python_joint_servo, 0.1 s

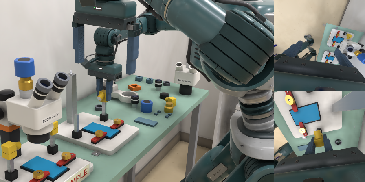R joints 81 32 -89 103 -99 88 1, 437 -98 92, 0 0 -100, 94 -34 0, 25. L joints 151 76 -118 113 -64 112 -71, 329 366 351, 1 -1 -100, 94 -35 1, 110. Torso joints 360. Base. Camera 175 1018 541, 12 -93 -35, -99 -15 4
right.servo_j([1.407, 0.553, -1.549, 1.793, -1.724, 1.537, 0.022])
right.gripper.move(0.025)
left.servo_j([2.631, 1.319, -2.062, 1.972, -1.121, 1.962, -1.247])
left.gripper.move(0.110)
torso.move(0.360)
base.move(0.000, 0.000, 0.000)

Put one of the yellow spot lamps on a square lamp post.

right.servo_j([1.402, 0.556, -1.552, 1.795, -1.730, 1.533, 0.021])
right.gripper.move(0.000)
